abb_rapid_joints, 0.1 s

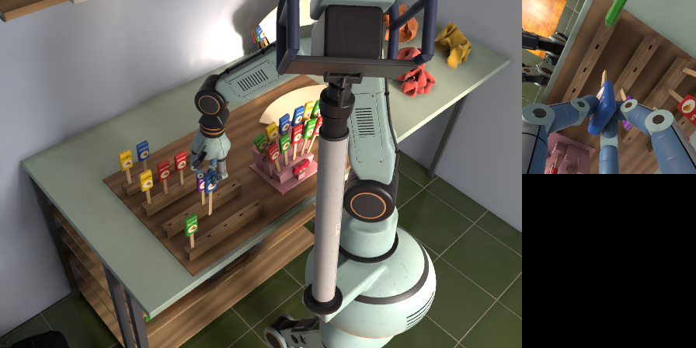R joints -32 4 121 -1 46 32, 312 214 225, 0 7 -100, 100 1 0, 6, tips 0 -19 146, 6 4 146, -6 4 146. Torso joints 271. Base. Camera -436 800 1242, 48 -50 -73, -67 -74 6
MoveAbsJ [-32.1,3.8,120.9,-1.2,46.2,31.9], vmax, fine, tool0;
g_MoveTo 5.9;
Set_thumb [0.0,-19.3,146.0];
Set_index [5.6,3.7,145.9];
Set_middle [-5.8,3.7,145.7];
Set_torso [271.2];
Set_base [0.0,0.0,0.0];

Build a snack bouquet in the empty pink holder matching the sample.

MoveAbsJ [-23.4,1.9,119.2,2.8,49.2,20.7], vmax, fine, tool0;
g_MoveTo 3.9;
Set_thumb [0.0,-5.0,139.7];
Set_index [-11.1,-6.2,134.0];
Set_middle [10.3,-6.1,133.9];
